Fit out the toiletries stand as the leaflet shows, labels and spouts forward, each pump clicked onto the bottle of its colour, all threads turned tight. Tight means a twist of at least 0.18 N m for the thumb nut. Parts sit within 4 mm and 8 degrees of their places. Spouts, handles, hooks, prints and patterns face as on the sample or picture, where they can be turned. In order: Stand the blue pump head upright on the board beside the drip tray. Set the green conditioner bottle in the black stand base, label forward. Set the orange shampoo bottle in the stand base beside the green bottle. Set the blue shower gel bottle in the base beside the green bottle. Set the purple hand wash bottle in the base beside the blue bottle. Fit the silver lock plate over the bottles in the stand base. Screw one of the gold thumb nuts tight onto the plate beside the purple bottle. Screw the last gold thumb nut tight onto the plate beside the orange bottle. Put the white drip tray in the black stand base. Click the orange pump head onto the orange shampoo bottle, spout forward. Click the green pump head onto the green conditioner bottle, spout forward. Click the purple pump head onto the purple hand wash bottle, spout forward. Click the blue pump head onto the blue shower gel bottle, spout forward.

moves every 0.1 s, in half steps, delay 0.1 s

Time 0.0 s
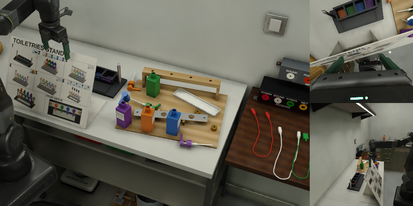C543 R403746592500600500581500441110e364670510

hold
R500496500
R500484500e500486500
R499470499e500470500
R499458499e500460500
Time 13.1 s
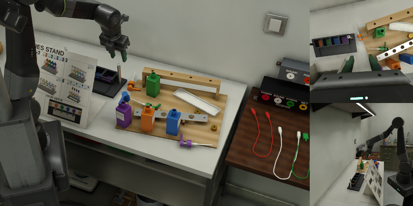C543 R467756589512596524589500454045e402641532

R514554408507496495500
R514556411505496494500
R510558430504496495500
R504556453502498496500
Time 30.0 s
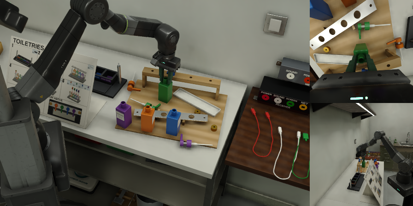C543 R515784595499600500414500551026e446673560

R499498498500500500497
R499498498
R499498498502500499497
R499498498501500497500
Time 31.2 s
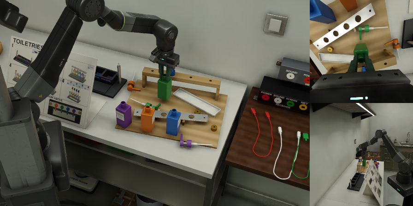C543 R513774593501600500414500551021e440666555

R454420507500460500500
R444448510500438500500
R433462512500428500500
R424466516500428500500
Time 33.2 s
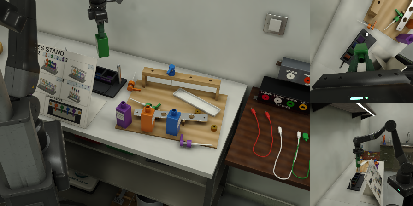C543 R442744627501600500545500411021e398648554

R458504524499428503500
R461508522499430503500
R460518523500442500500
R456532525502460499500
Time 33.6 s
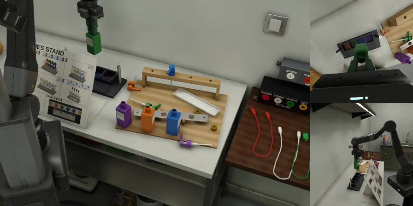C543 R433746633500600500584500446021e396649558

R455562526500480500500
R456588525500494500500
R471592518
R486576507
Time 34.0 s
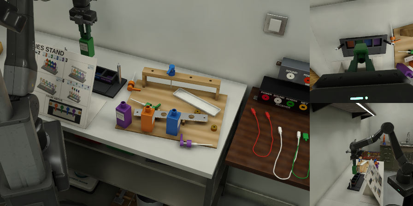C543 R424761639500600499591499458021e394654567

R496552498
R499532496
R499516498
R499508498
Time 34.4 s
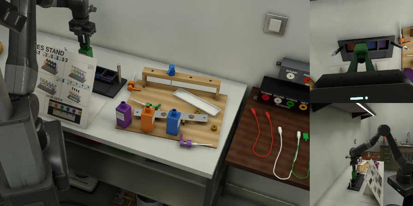C543 R423772639500600500590500457021e394657571

hold
hold
hold
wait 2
R498502497
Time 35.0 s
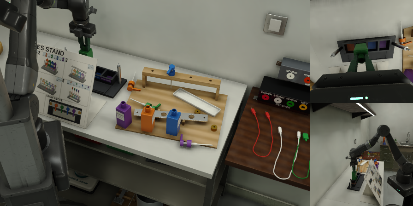C543 R423773639500600500590500457021e394657571

R498506497
R499510498
R499510498
R499508498
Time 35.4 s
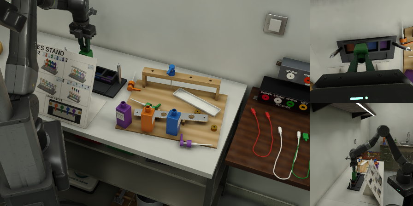C543 R423775639500600500590500457021e395658573

R498508497
R498510497
R499510498
R499510498
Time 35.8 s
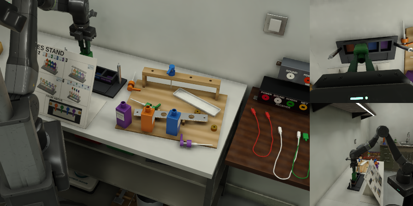C543 R423777639500600500590500457021e395659574

R501508497
R501508497
R499508498
R498510497
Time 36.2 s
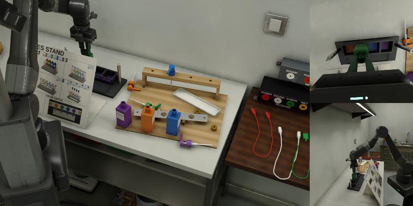C543 R423780639500600500590500457021e395660575

R498510497
R499510498
R499508498
R499506498
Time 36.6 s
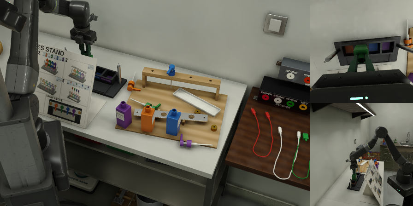C543 R423782639500600500590500457021e395661576

R498504497
hold
R499498498
hold
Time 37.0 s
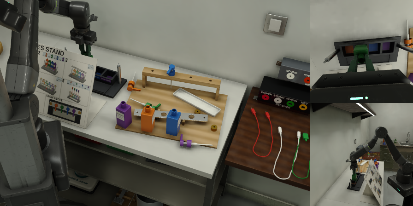C543 R423782639500600500590500457021e395661576

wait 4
R498498497500500500523
hold
hold
hold
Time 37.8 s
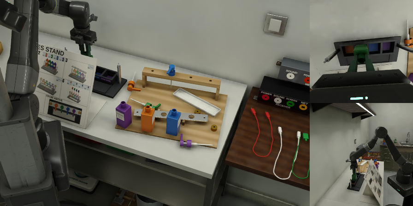C543 R423782639500600500590500457027e395661576

hold
hold
hold
R499490498
R499476498
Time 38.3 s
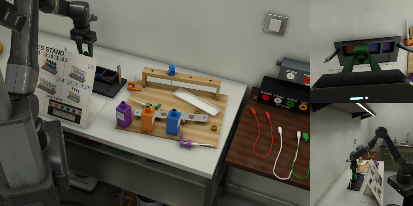C543 R423782639500600500590500457044e395661576

R499456498
R501440494500498500500
R519442482500488500500
R544454465500476500500
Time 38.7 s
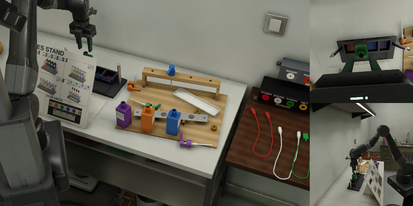C543 R425771638500600500592500461044e395656570

R572476446500462500500
R595494430500452500500
R604504422500446500500
R604506422500444500500
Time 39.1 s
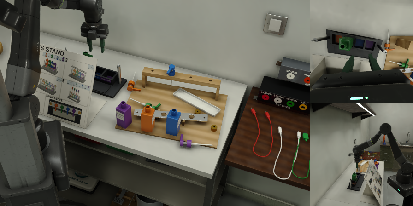C543 R444768624500600500600500493044e403653563

R601506417500444500500
R596506410499446498500
R589504403501444497500
R582504400501442497500
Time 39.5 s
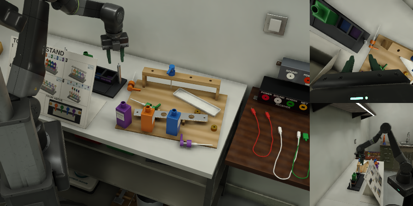C543 R465770606500600500594500534044e414652556

R576504395499442498500
R570506389499442498500
R564506384500444500500
R557506381500444500500
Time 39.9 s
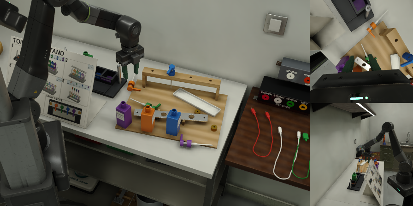C543 R481771582499600501571500570044e422651546

R552504385499446498500
R550504388499448498500
R544504405499454498500
R533504424499464498500
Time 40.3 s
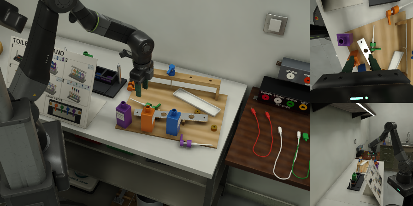C543 R492773558499600501540499592044e428651537

R522502446499474498500
R514500464499484498500
R508500480499490498500
hold
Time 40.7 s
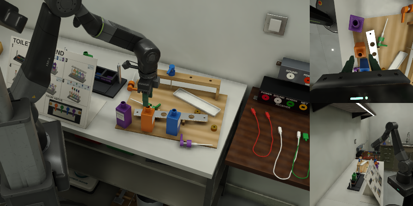C543 R496773550500600501526499596044e430651533

R499498498
hold
R497498499500500500500
R498500501
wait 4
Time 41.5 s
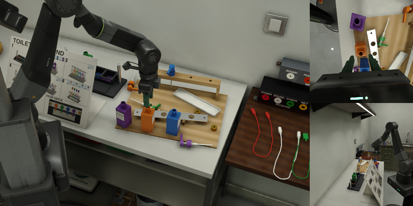C543 R496773549500600500526500597044e431651533

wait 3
R497510499500500500497
R494520499498502501496
R494534499
R496542501500502500500
R497538499500502500497
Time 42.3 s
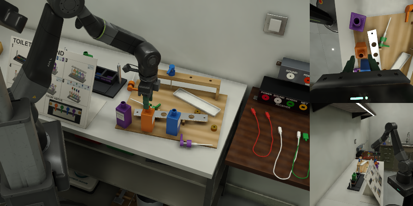C543 R496779549499600500527501596040e434654536

R497526499
R499514498502500499497
R497506499
R497500499500500500497
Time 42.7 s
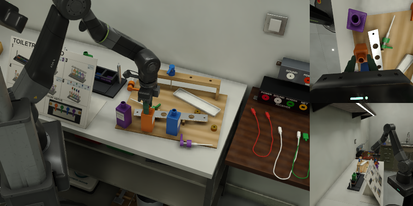C543 R496784549500600500528500596034e437655537

hold
R498500501499500498497
hold
R497498499500500500497
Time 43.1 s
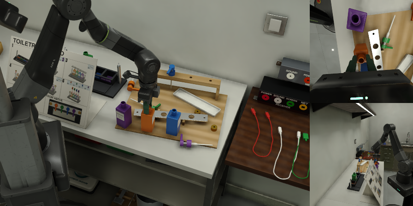C543 R496784549500600500528500596028e437655537

R499498498
R500498500500500500497
hold
R497500499500500500497
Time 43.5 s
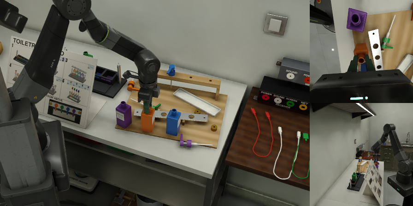C543 R496784549500600500528500596022e437655537

R497500499
hold
hold
R498488501
R496476505
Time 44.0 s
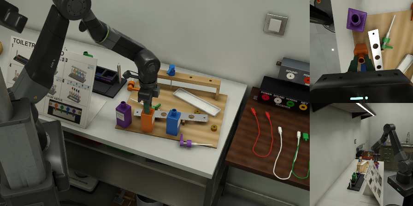C543 R496784549500600500528500596021e436655537

R494462523500508500500
R490452546500518500500
R483444577500530500500
R477442601500538500500
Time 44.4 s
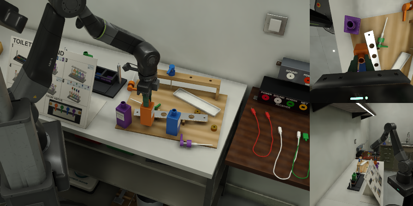C543 R495775556500600500537500593021e430652538

R475438612500542500500
R471438614500544500500
R463438612502544499500
R451440609502542499500
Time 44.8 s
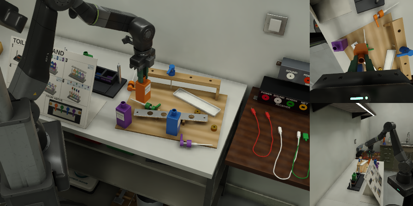C543 R489762581500600499564500577021e421650544

R437442603500546500500
R426446597500548500500
R412452587501550502500
R403456578503552501500
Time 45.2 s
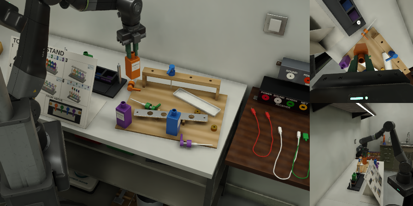C543 R475750603500600499586500551021e412648549

R396460571502550499500
R391462567500546500500
R388462567501544502500
R390462566501544502500
